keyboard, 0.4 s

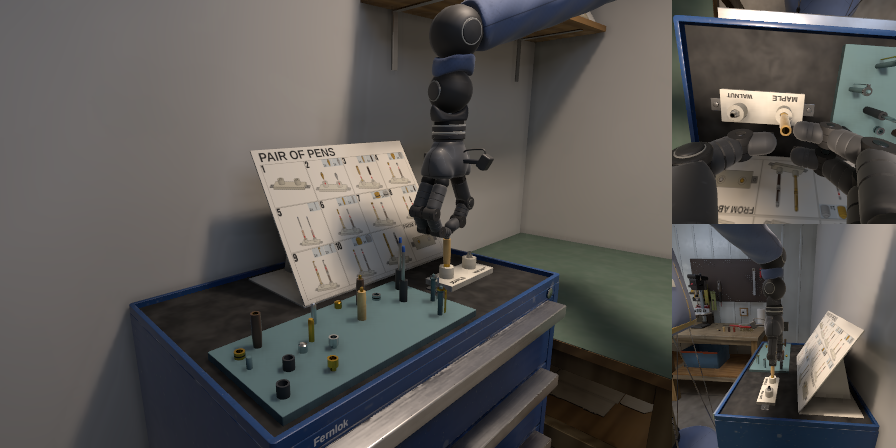R 205 213 794, 0 100 0, -75 0 -66, 16, tips 0 -20 158, 15 19 160, -15 18 160. Base. Camera 312, -1 23 97, 100 2 0

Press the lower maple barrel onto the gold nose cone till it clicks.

> a2 f2 x10 thumb 0 5 1 index 0 -5 -1 middle 0 -6 0
